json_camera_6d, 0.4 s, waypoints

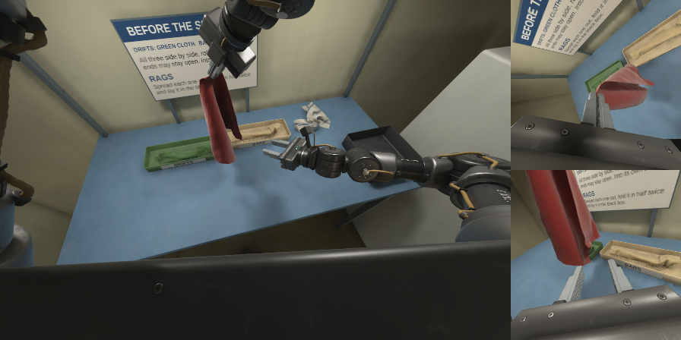R 54 -81 609, -77 -28 58, 58 -68 44, 44. L -107 -253 438, -52 9 85, 67 66 34, 2. Base. Head -3 57. Camera 671, 0 -54 -84
{"right": {"position": [0.054, -0.081, 0.609], "rotation": [-0.269, -0.672, -0.690, 0.582, -0.684, 0.440], "gripper": 0.044}, "left": {"position": [-0.107, -0.253, 0.438], "rotation": [0.535, -0.742, 0.405, 0.666, 0.665, 0.338], "gripper": 0.002}, "base": [0.000, 0.000, 0.000], "head": [-0.051, 1.001]}

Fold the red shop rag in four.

{"right": {"position": [0.003, -0.101, 0.612], "rotation": [-0.236, -0.657, -0.716, 0.570, -0.690, 0.446], "gripper": 0.041}, "left": {"position": [-0.106, -0.252, 0.437], "rotation": [0.534, -0.742, 0.405, 0.666, 0.665, 0.340], "gripper": 0.000}, "base": [0.000, 0.000, 0.000], "head": [-0.052, 1.001]}
